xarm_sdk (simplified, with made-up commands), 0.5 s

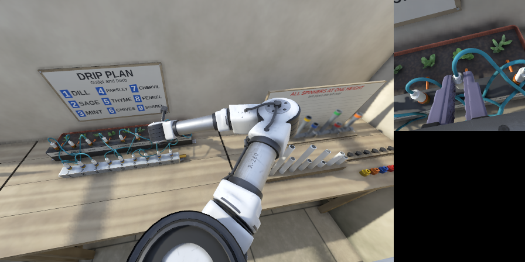R 777 65 145, 75 0 -66, 0 -100 0, 12. Base. Head -9 46. Camera 249 -12 658, 68 -11 -72, -15 -99 0
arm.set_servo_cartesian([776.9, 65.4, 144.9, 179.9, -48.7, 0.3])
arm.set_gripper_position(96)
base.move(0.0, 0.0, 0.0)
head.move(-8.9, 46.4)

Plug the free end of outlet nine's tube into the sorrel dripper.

arm.set_servo_cartesian([779.0, 57.4, 129.5, 180.3, -47.3, 0.0])
arm.set_gripper_position(0)
base.move(-0.1, 0.0, 0.0)
